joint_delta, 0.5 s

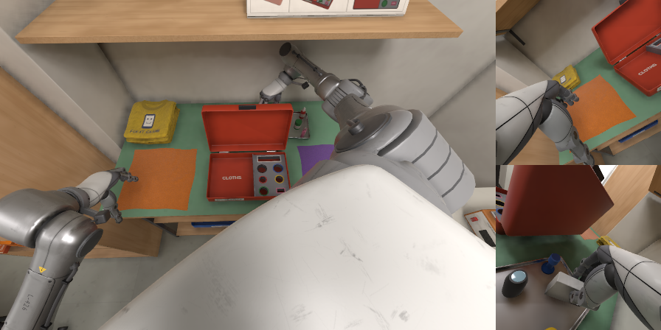R joints 27 54 -10 55 99 -89 -94, 563 -546 61, 3 13 -99, 20 97 14, 18, tips 16 33 134, 26 65 135, 6 69 135, -11 45 62. L joints 22 33 -41 139 26 -91 31, 478 98 190, 0 0 -100, -81 59 0, 104, tips 9 10 133, 25 -112 135, 6 -113 135, -11 -113 131. Torso joints 889. Base. Head -40 60. Camera 107 -45 711, 39 -32 -86, -64 -77 0

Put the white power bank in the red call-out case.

R424573547654555537644485t501515496i499493498m500493497r500501499 L500500500501499500500500 B500500500
